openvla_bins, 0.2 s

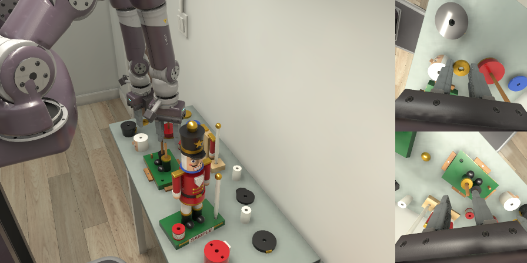R -86 18 1039, 1 81 59, -96 -15 22, 40. L -190 -39 1233, -1 80 61, 75 -39 53, 31. Base. Camera 780, 1 -81 -59

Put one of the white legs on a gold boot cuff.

155 119 109 127 126 128 123 135 134 91 127 132 130 72 128 128 128
